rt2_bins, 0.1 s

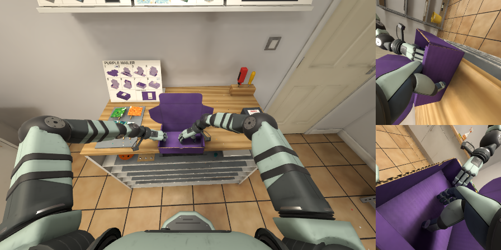R 547 2 864, 2 1 -100, -10 99 0, 65, tips 13 1 104, 17 79 105, 3 77 105, -10 79 102. L 554 166 876, 39 -3 -92, 1 100 -3, 4, tips 13 -37 102, 18 -53 104, 4 -53 104, -11 -53 102. Base. Head 0 50. Camera 129 2 1522, 64 0 -77, 0 -100 0

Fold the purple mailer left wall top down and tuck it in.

0 128 128 128 128 128 128 18 128 128 128 128 128 128 128 128 128 128 128 128 128 128 126 130 126 128 255 128 131 131 128 126 129 128 128 128 128 128 128 128 128 128 128 128
